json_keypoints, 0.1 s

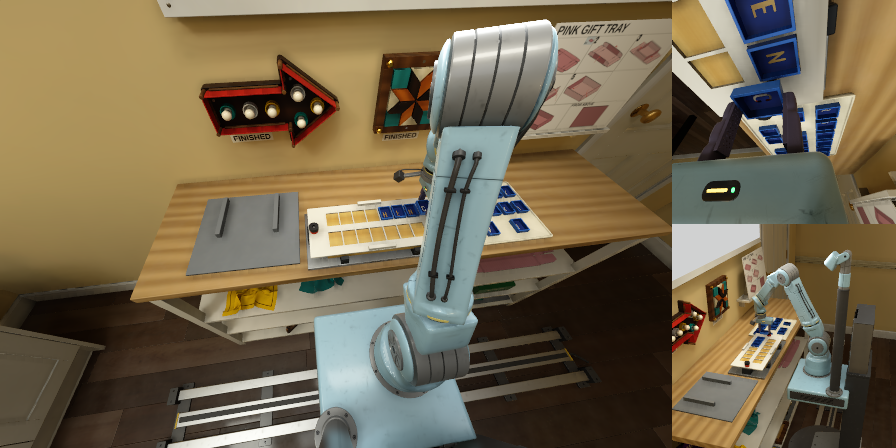R 450 -156 103, 0 -1 -100, 100 0 0, 49. Base. Camera 13 175 614, 59 -8 -80, -13 -99 0
{"arm": {"points": [450.4, -155.4, 222.7, 415.7, -156.1, 102.7, 485.0, -156.2, 102.7]}, "base": [0.0, 0.0, 0.000]}

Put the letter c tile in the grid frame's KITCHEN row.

{"arm": {"points": [460.4, -91.4, 222.8, 427.5, -91.8, 102.8, 493.0, -91.8, 102.7]}, "base": [0.0, -0.2, 0.000]}
